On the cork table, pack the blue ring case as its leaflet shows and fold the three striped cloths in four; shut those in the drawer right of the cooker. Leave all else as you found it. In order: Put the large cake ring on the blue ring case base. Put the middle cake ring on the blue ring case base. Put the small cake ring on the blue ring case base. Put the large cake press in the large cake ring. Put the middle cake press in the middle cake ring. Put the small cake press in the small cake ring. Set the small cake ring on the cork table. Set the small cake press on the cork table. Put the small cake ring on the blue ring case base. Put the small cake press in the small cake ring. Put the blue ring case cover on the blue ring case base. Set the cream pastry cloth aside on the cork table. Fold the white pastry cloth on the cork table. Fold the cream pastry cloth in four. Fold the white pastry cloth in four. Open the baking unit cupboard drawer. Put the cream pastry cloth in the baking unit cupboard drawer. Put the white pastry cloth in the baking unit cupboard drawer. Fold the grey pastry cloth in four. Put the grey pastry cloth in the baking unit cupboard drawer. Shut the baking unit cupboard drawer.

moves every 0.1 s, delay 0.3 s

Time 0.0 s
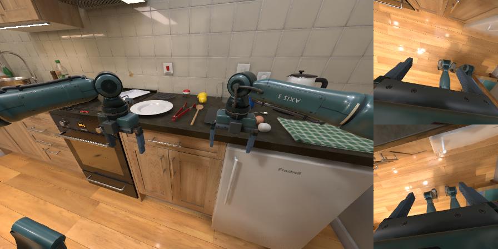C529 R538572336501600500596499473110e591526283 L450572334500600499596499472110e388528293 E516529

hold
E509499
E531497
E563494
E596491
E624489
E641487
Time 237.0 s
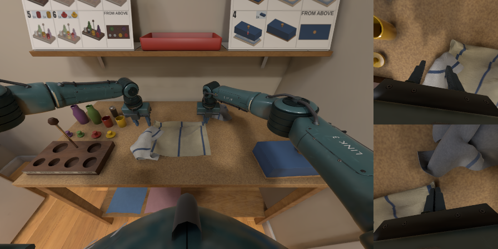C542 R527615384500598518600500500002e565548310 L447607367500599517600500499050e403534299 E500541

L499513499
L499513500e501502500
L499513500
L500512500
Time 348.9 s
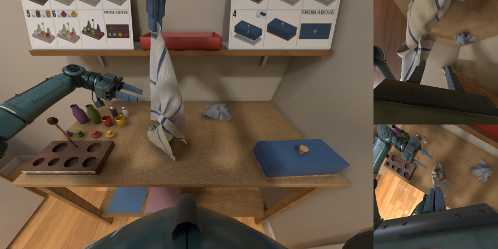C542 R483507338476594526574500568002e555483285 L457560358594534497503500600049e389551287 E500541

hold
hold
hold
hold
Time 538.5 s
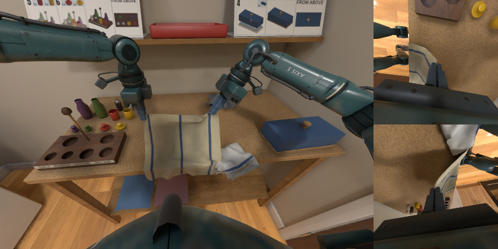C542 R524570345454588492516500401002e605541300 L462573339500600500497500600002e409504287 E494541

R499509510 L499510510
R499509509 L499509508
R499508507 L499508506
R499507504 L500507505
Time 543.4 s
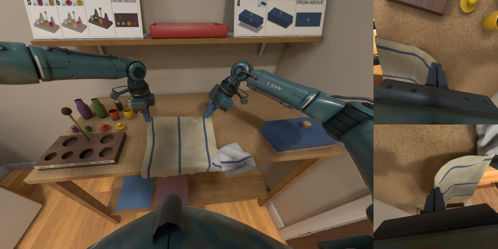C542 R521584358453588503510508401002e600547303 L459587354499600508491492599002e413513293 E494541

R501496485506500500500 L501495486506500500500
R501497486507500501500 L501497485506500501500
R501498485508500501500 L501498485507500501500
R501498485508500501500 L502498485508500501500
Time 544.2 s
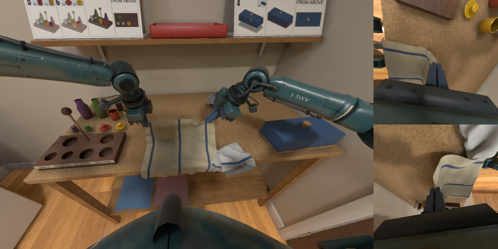C542 R522581346451585520509528404002e612546294 L460584342497596528491472596002e406502284 E494541

L500500497
hold
hold
L500500500501500500500
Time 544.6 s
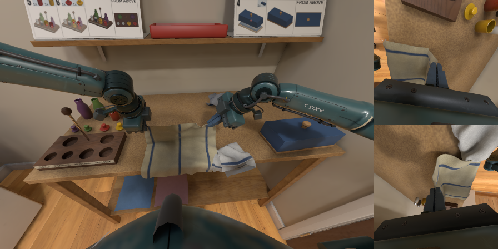C542 R522581340450582528508537407002e616546289 L460583336497593537491463592002e404499281 E494541

R500500501 L500500501 B499500500
R501500503 L500500502 B498501500
R501500504 L501500504 B496501500
R501500505 L501500505 B495502500
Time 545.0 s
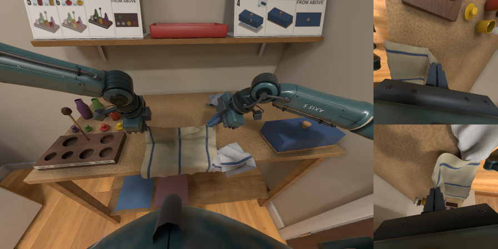C542 R522581340450582528508537407002e616546289 L460583336497593537491463592002e404499281 E494541

R501500507 L501500507 B493502500
R501500509 L501500509 B491502500
R502499511 L502500511 B489503500
R503499512501500500500 L502499511 B488504499
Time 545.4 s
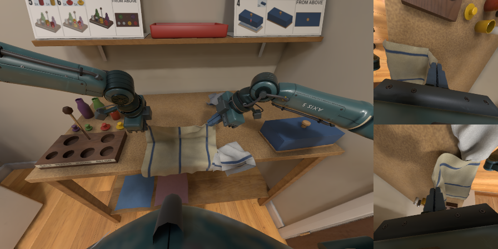C542 R523581342450582528508537407002e616546289 L461583338497593538491462592002e405500281 E494541

R502500513 L502500513 B488504499
R502500514 L502500514 B487504500
R503500516 L503500515 B485504500
R502499515 L503500515 B484504500
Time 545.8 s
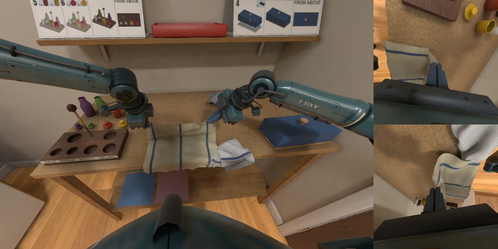C542 R524581347450582528509537408002e614547290 L461583342497593538491462592002e407501283 E494541

R502499515 L503499515 B484504500
R503500517 L503499516 B485505500
R503501517 L502500516500499500500 B485505499
R503500516 L502500516 B485504499
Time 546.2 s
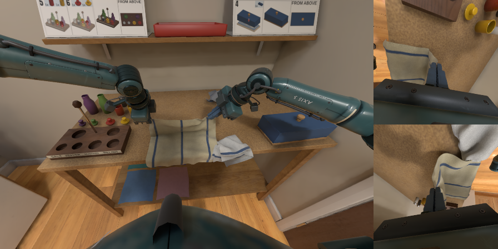C542 R525581352450582528509537408002e613547293 L462584348497593538491462592002e409503286 E494541

R503500515 L503500515 B485504500
R503500514 L503500514 B485504500
R502500513 L502500513 B486504500
R502499512 L502500512 B488504499
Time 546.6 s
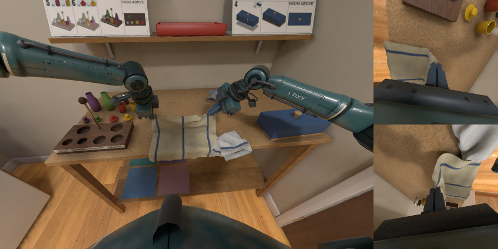C542 R526581360450582528509537408002e610547295 L464583356496593537491462592002e412506289 E494541

R502500512 L502500511 B490503499
R502500510 L501500510 B491503500
R502500508 L501500508 B492502500
R501500506 L501500506 B493502500
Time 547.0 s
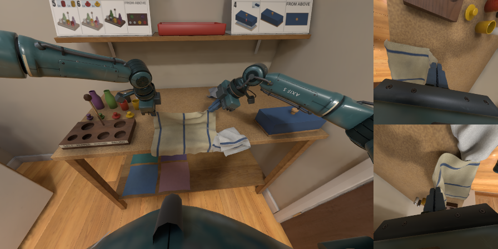C542 R527580365450582528509537408002e607547297 L465583361496593538491462592002e415508292 E494541

R500500505 L501500505 B495501500
hold
hold
hold
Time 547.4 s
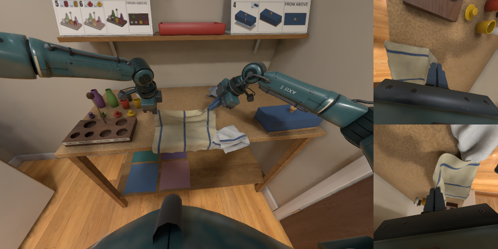C542 R527581368450582528509537408002e607548298 L465583364496593538491462592002e416509293 E494541

hold
hold
hold
R501502495504500500500 L501502496504500501500
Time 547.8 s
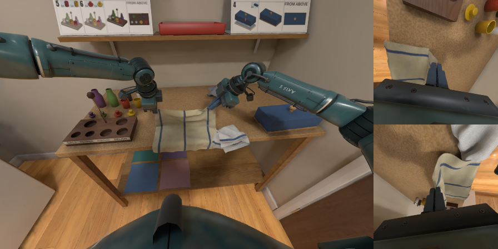C542 R527581369450582528509537408002e606547299 L465583365496592538491462592002e417509293 E494541

R501504490507500501500 L501504491509500501500
R501504487509500501500 L501504488511500501500e491495494
R501504487509500501500 L502505488510500501500e486508497
R501504489508500500500 L504505489508501500500e473540503
R501503491506500500500 L500503492507500500500e466561504
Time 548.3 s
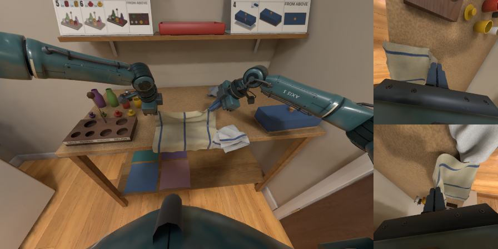C542 R528582366449579535508545411002e610549295 L465585361495588547492453588002e414507292 E494541

R501503492506500501500 L495501494508498500500e474558502
R501504490507500501500 L497503493509498501500e482553499
R502505488508500501500 L499505490510499502500e487554498
R501506487509500501500 L498506490510499502500
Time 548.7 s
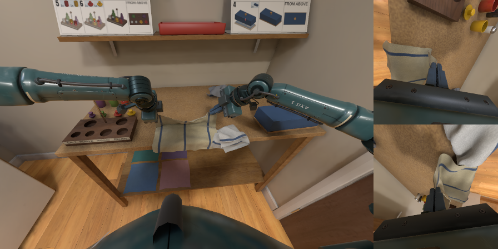C542 R528583361449574543508554416002e615550290 L466586357495583556492444582002e403527292 E494541

R501507488509500501500 L498506490511499501500e495548493
R501508488509500500500 L500507489511500501500e496547491
R500508488509500500500 L499510489510500501500e497542489
R500508488509500501500 L500508490511500502500e498535489
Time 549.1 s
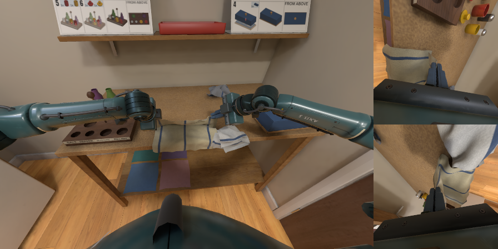C542 R529585356448567552507564424002e620551284 L466588353493573568493432573002e399547291 E494541

R501509488509499501500 L500508490511499502500e500533489
R500510488508499501500 L500508490510499501500e500530488
R500510489508500501500 L500509490510500501500e500528487
R500510490508500501500 L501509490510500501500e500526486
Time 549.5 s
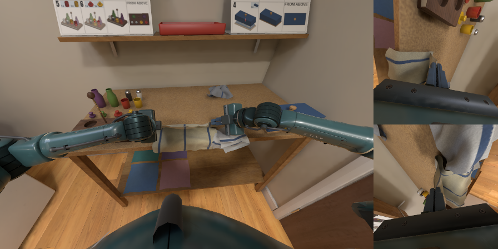C542 R529589352447560560506573432002e622553280 L466592349492563577494423563002e398560287 E494541

R501510490508500501500 L501510490510500501500e501524486
R501511491508500501500 L500510491509500501500e501523485
R500511491508500500500 L500511492508500502500e501523484
R498509492507499500500e500523486 L500509494507500501500e502519486
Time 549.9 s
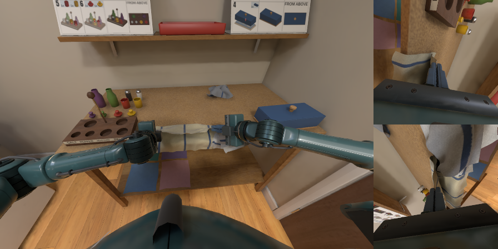C542 R529593347446552566506581441002e624556275 L467595344492552585495414551002e398572282 E494541

R499507494505500500500e497534480 L500507495506500501500e501514489
R500507495504500501500e495537478 L500506496505500501500e501512490
R500506495505500501500e492537476 L500505496505500501500e501512490
R498506494506499501500e487544470 L500506495507499501500e502515486
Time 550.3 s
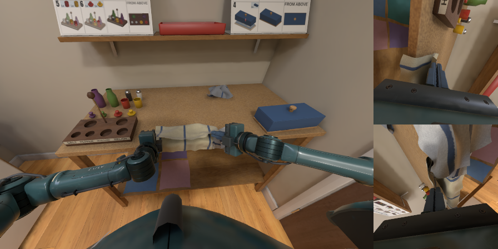C542 R529597343445545571506586450002e625562270 L467599341491542590496409541002e399581275 E494541

R501507495506500500500e483545464 L500507494508499501500e503517483
R504507496504501500500e486531472 L500506495e502514485
R503506498e493515485 L500504497e501509491
Le500504496
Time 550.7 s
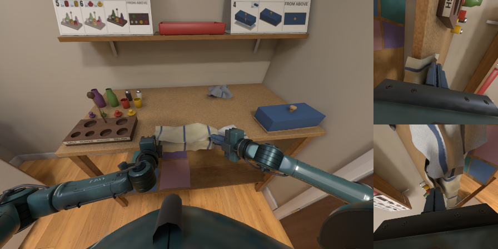C542 R529600341444538574504590457002e620583255 L467602339490532594497405532002e400589269 E494541

R500500500
hold
hold
R500500500
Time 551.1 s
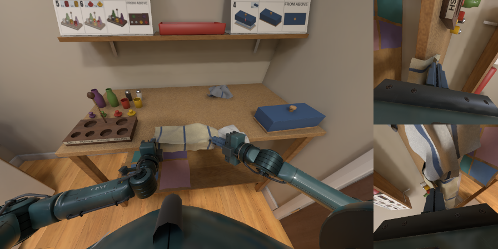C542 R530602340445537575504591458002e618587251 L467603338490531595497405531002e400591266 E494541

hold
R500498501 L500498501499500500500
R500491505496501499500e500498510 L499493505496500499500e502501501
R500483509493501499500e500493520 L499487508492500499500e506503502
R500480510492500499500 L499484510490500499500e509504504
R500480510491500499500 L499484510490500499500e511504507
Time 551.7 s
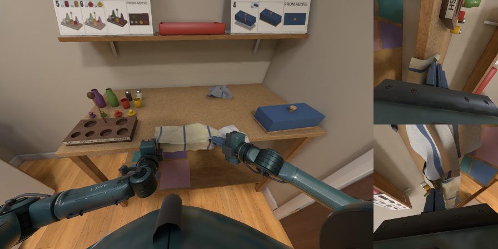C542 R530601341445538575504590457002e618587252 L467603338490532594497405532002e400591266 E494541

R500480510491500499500 L499484509490500499500e513504508
R500479510491500499500 L499484510490500499500e514502511
R500480512491500499500 L499485511490500498500e512497515
R499481513491500499500 L499486512490500498500
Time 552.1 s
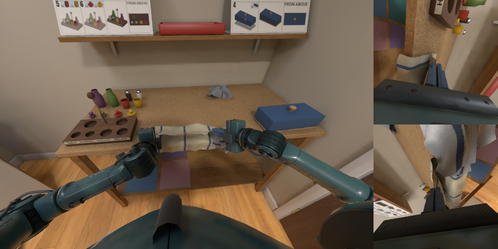C542 R529593345446548569505584446002e618583261 L467596343491545589496411545002e404593268 E494541

R499483516492500499500 L499486514491500499500
R499483518492500499500 L498486517491500499500
R498485520491500500500 L498488519491500499500
R498485522491501500500 L498488520491500499500
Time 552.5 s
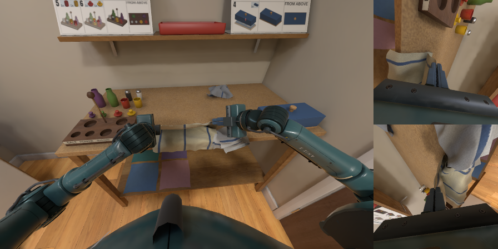C542 R529583351447558562507575434002e615578275 L466588348492559580494419559002e410590276 E494541

R499486522491501499500 L498488520491500499500e508482519
R499486522491500499500 L499488520491501498500e505478519
R498488522492500499500 L498490519491500498500e506479517
R498491522492500499500 L498493519492500499500
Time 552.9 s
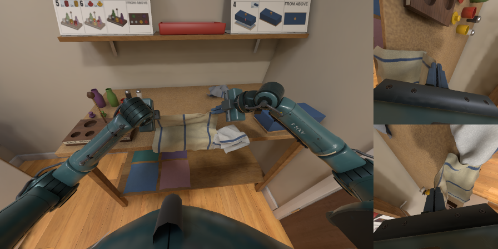C542 R528577359447565555507567426002e610576284 L466584356492568573493427568002e413586282 E494541

R498496522493500499500 L498496520493500500500
R498501523495500500500 L498499520495500499500
R498506523496501500500 L498502520495500499500
R498508523497501500500 L498504520495501499500
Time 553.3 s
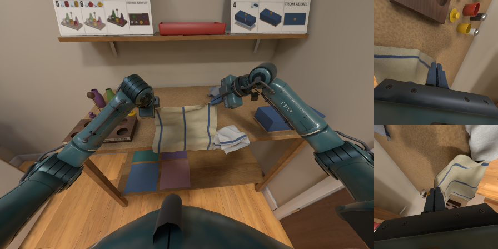C542 R527573369448573545509556418002e600570296 L465580366493577563493437577002e418577291 E494541

R498508524497500499500 L499505520496501500500
R498509523496500499500 L498505519496500500500
R498508522496500500500 L498505518495500499500
R499509520496500500500 L498506518496500499500
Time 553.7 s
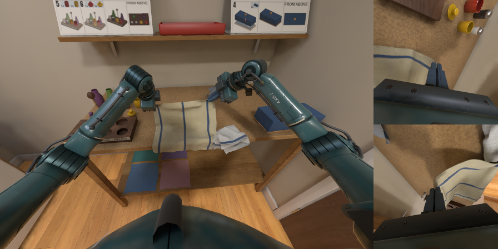C542 R526576378449575541508552415002e595569300 L464581373495581558492442581002e421574294 E494541

R499510518 L499507516
R499511517 L499508514499500500500
R499512515 L499509511
R499511513 L499511510
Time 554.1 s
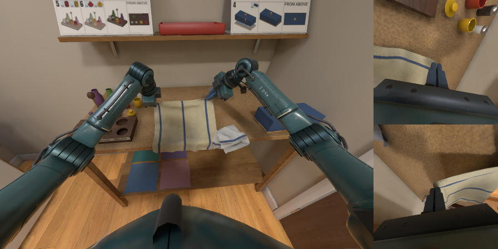C542 R526580388449578536509547412002e587565306 L463584382495585553492447584002e426569297 E494541

R499511513500501500500 L499511510
R499512513 L499511511
R499513513 L499510511
R499512513 L499510511
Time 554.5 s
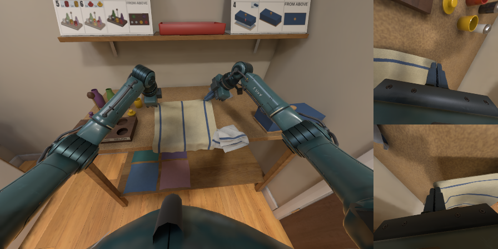C542 R525585394449578537509547412002e582565308 L463588387495585553492447585002e428569298 E494541

R498511513 L499510510
R499511513 L499510510
R499510511 L499509509
R499509510 L499508508
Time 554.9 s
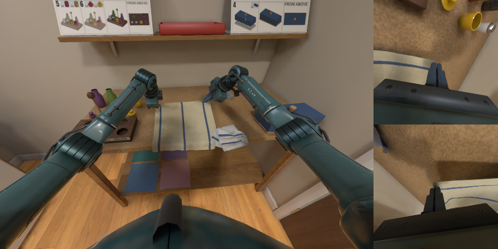C542 R524590399449578537509547412002e577564310 L462592391495585553492447584002e431568299 E494541

R499506507 L500505505
R500504504 L500503503
hold
hold
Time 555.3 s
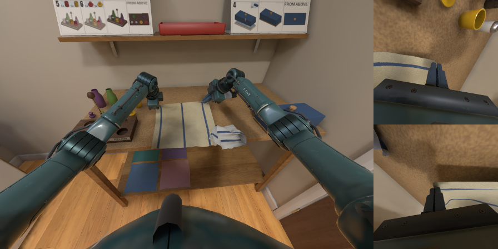C542 R524594403449578537509547412002e573562311 L462596395495585553492447584002e433567299 E494541

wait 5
R500500501
hold
hold
hold
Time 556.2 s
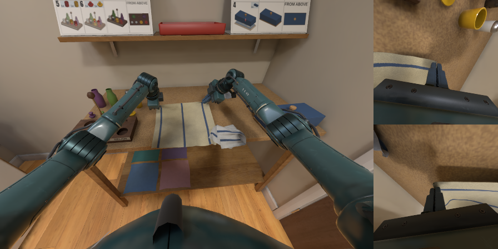C542 R524595404449578537509547412002e572562312 L462596395495585553492447584002e434567300 E494541

R501494495 L500495496
R501488491 L500489492
R502486489 L500486490
R501486489 L500486490
R501486488 L500487489
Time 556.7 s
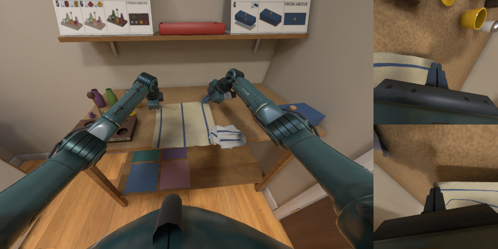C542 R524593403449578537508547412002e575562311 L462595394495585553492447584002e432567299 E494541

R501487487 L500487488
R502488486e510505495 L501488487
R502488485 L501489487
R502488483 L501490486
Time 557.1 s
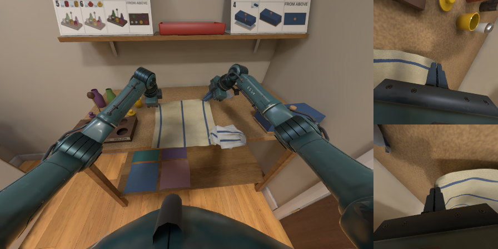C542 R525587398449578537508547412002e580563309 L462589389495585553492447584002e429568299 E494541

R502488482 L501491484
R501489482 L502491483
R501490482 L501492484
R502493481 L501493484500500500500
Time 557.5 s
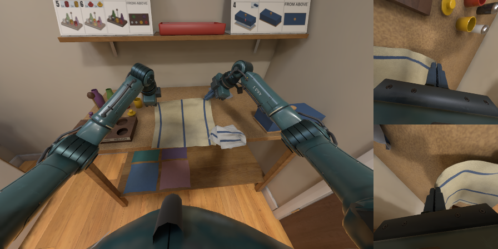C542 R526582391449578537508547412002e585565307 L462584383495585553492447584002e427570297 E494541

R502494480501499500500 L502495483501500500500
R502495479502500500500 L502496482
R502496479 L501497482501500501500e491506495
R502497479501500500500 L502498481502500501500e491506494
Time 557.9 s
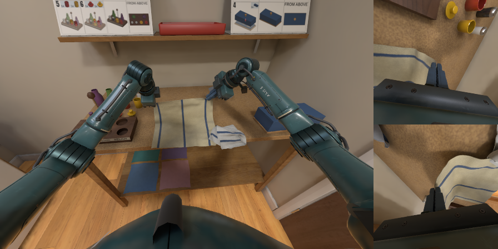C542 R526578384449578537508547412002e589566305 L463581377495585553492447584002e425571296 E494541

R502499479501499500500 L502500481e492508493
R501500478503499500500 L502500482503499500500
R501503479505500501500 L502502482505499500500
R502504479506500501500 L501503482506500501500
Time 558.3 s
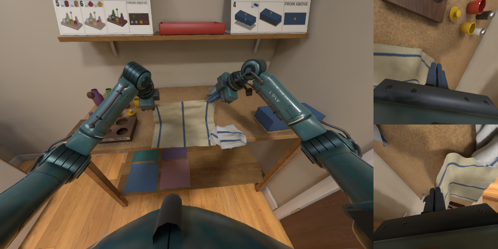C542 R527576374449577539508550414002e597569299 L464580368494583556492444583002e421575293 E494541

R502505479506500501500 L501505482506500501500
R502505479506500500500 L502506482506500501500
R502506480506499500500 L502506483506500501500
R501507482506499501500 L502506485507500501500
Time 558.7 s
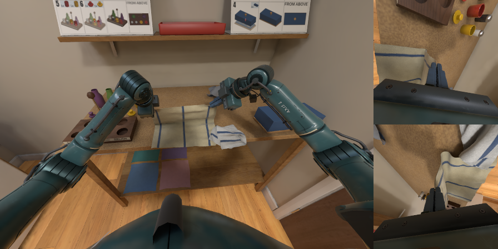C542 R528577366449573544508555417002e603571294 L465580361494579561492439579002e418579290 E494541

R501508485507500501500 L501507487507500501500
R501509486507500501500 L501508488507500501500e490508488
R501510487507500500500 L501508489508500501500
R501509489507500500500e508508482 L501507491508500501500
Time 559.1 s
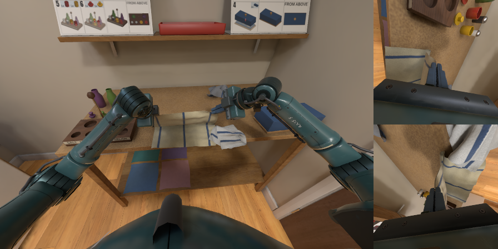C542 R529580357448568551508564423002e611575284 L465583353493572569493431572002e414586283 E494541

R501507490506500501500 L500506492508500501500
R500505493504500501500 L500504494
R500503496 L501503496
R500502498
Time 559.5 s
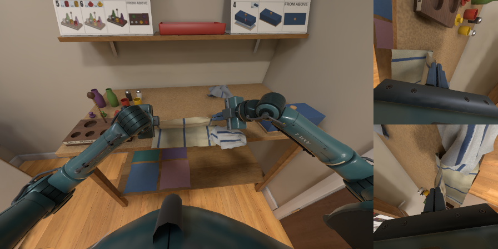C542 R529583352448563558507571430002e614577278 L466586349493565576494424565002e411588279 E494541

hold
L500500500
hold
hold
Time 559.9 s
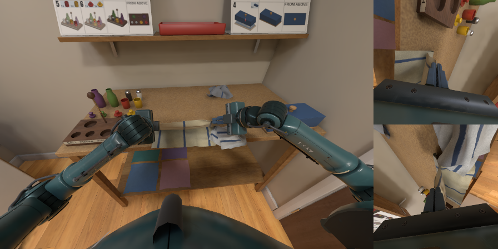C542 R529585350447560560506573432002e615578274 L466588347492562578494421562002e410590277 E494541

R501504497503500500500 L500504497504500500500
R501509493506500500500 L500509494507500501500
R500512491507499501500 L501511492508500501500
R500512491507499501500 L501510492508500501500
R501512492507500501500 L501510492508500501500
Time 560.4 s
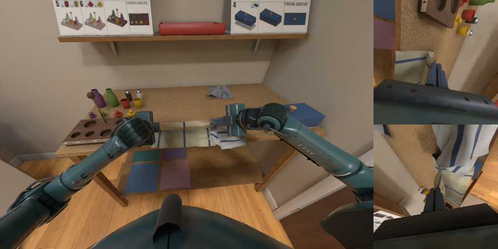C542 R530587349447558562506576435002e616579272 L466590346492558581494419558002e409591274 E494541

R501512492508500501500 L500511493508500501500e497511483
R501513493507500501500 L500512494508500501500e501516479
R500513494507500500500 L500513494508500501500e503518475
R500512495507500500500 L500512494508500501500e505517474
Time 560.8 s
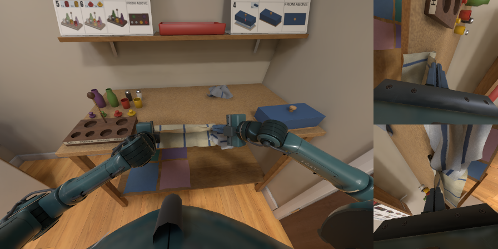C542 R530591346446551567505581442002e618580266 L467594343492550586495413549002e407594269 E494541

R500512496507500501500 L499513495508499502500e505516473
R500511497507500501500 L499512496508499502500e504513476
R500510497507500501500e494514483 L500510496508500501500e502510480
R500507497e494514486 L500507497e502508485
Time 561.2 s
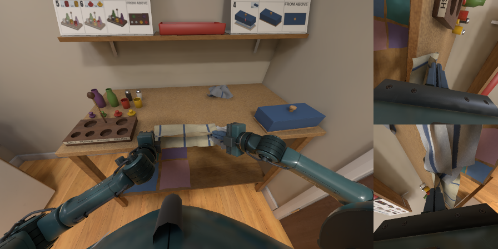C542 R530597343446542572505588452002e619584257 L467599340491538592497407538002e408603257 E494541

R501505498e495509491 L500505498502500500500e503506489
Re497504496 Le503503495
hold
hold
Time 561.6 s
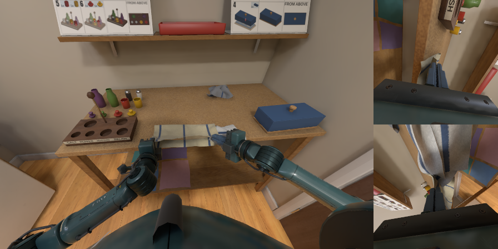C542 R530600342445537575504591458002e617588252 L467602339491531595497405531002e409606251 E494541

R500500499 L500501498502500500500e501503494
R500501498501500500500 L500502497504500501500e503505488
Re496506494 L500503497505500501500e504506486
R501500499500500500510 L500502497504500501510
